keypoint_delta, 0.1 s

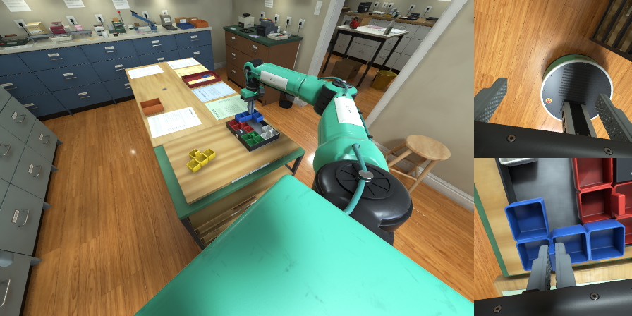R 75 471 761, -1 100 -1, -85 -1 -53, 7. L -441 315 9, 0 100 0, 73 0 68, 110. Camera 568, 0 75 66, 100 0 0

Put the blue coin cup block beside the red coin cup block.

R500507501493499495505499503 L500500500500500500500500500
